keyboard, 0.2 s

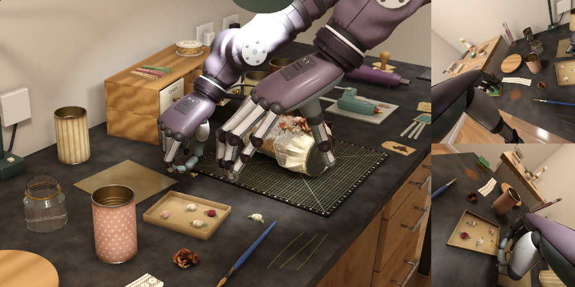R -52 520 979, -12 99 8, -70 -3 -72, 0, tips 17 30 122, 18 48 123, 7 36 68, -9 35 59, -22 34 54. L 90 343 678, 0 100 0, 98 0 18, 114, tips 15 24 137, 21 -109 141, 4 -109 141, -13 -110 136, -28 -111 118. Camera 583, 1 42 91, 100 -2 0

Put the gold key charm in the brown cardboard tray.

R> a1 f8 s26 q5
